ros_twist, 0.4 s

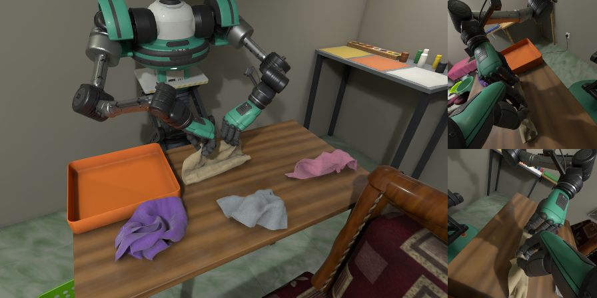R 504 -87 83, -20 -1 -98, 6 100 -3, 0, tips 16 45 122, 21 58 125, 4 55 124, -12 52 121, -28 54 109. L 499 28 84, -21 0 -98, -7 100 2, 0, tips 16 -45 121, 21 -58 124, 4 -58 124, -13 -55 122, -28 -57 110. Base. Camera 1140 -333 541, -73 38 -56, 46 89 1

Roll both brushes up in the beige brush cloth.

right_twist: {linear: {x: 0.054, y: 0.001, z: -0.014}, angular: {x: 0.01, y: 0.13, z: 0.00}}
right_gripper: {position: 0.000}
right_thumb: {thumb_x: 0.000, thumb_y: 0.000, thumb_z: 0.000}
right_index: {index_x: 0.000, index_y: 0.000, index_z: 0.000}
right_middle: {middle_x: 0.000, middle_y: 0.000, middle_z: 0.000}
right_ring: {ring_x: 0.000, ring_y: 0.000, ring_z: 0.000}
right_little: {little_x: 0.000, little_y: 0.000, little_z: 0.000}
left_twist: {linear: {x: 0.055, y: 0.000, z: -0.014}, angular: {x: 0.00, y: 0.13, z: 0.00}}
left_gripper: {position: 0.000}
left_thumb: {thumb_x: 0.000, thumb_y: 0.000, thumb_z: 0.000}
left_index: {index_x: 0.000, index_y: 0.000, index_z: 0.000}
left_middle: {middle_x: 0.000, middle_y: 0.000, middle_z: 0.000}
left_ring: {ring_x: 0.000, ring_y: 0.000, ring_z: 0.000}
left_little: {little_x: 0.000, little_y: 0.000, little_z: 0.000}
cmd_vel: {linear: {x: 0.000, y: 0.000}, angular: {z: 0.000}}
